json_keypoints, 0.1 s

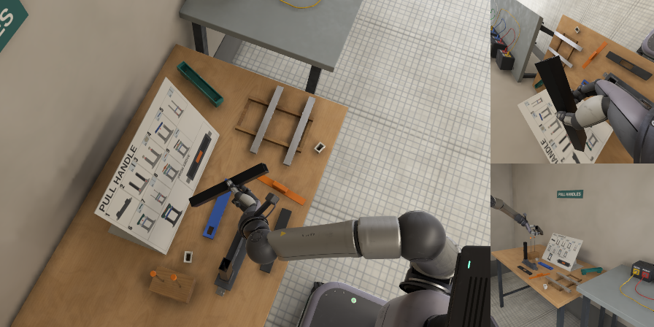R 564 -135 342, 89 -44 -11, -30 -39 -87, 26, tips 16 23 104, 18 62 107, 4 61 106, -9 34 55. Base. Camera 411 181 1349, 14 -35 -93, -92 -39 1
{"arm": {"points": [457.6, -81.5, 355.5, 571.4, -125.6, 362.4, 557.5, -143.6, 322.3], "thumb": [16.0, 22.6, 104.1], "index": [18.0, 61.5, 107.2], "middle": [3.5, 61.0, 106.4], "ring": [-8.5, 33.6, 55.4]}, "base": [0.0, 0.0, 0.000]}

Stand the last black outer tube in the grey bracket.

{"arm": {"points": [453.2, -70.4, 342.4, 571.3, -93.3, 328.6, 560.7, -112.4, 305.9], "thumb": [17.2, 46.8, 95.0], "index": [17.4, 47.1, 104.2], "middle": [4.0, 52.2, 103.6], "ring": [-8.5, 33.6, 55.7]}, "base": [-0.1, 0.0, 0.000]}
